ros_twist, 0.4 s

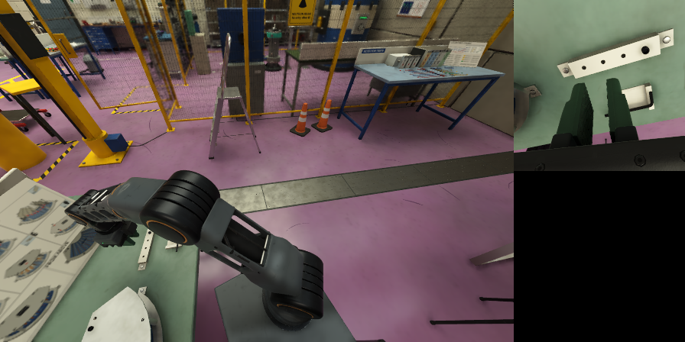R 423 400 109, 1 0 -100, 91 -42 1, 18. Base. Camera 13 130 674, 63 -32 -71, -45 -89 0

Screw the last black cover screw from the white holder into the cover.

twist: {linear: {x: 0.126, y: -0.057, z: -0.100}, angular: {x: 0.00, y: 0.02, z: -0.89}}
gripper: {position: 0.018}
cmd_vel: {linear: {x: 0.000, y: 0.000}, angular: {z: 0.000}}
